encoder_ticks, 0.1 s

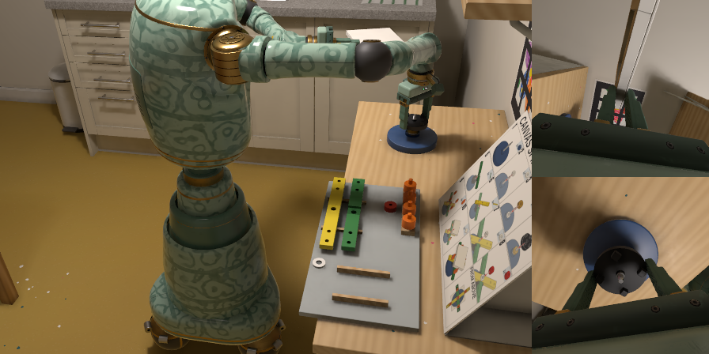R joints 103 36 -109 78 -109 89 -92, 572 -249 70, 0 0 -100, -96 -26 0, 75. L joints 68 42 -90 125 -9 -75 -156, 539 73 175, 94 -35 -3, 3 0 100, 15. Torso joints 311. Base. Camera -225 -1453 870, 23 79 -57, 95 -31 -5
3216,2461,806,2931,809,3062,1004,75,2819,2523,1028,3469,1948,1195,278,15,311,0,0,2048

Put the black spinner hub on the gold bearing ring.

3203,2458,806,2923,808,3050,1000,64,2819,2523,1027,3469,1945,1195,279,7,311,0,0,2048
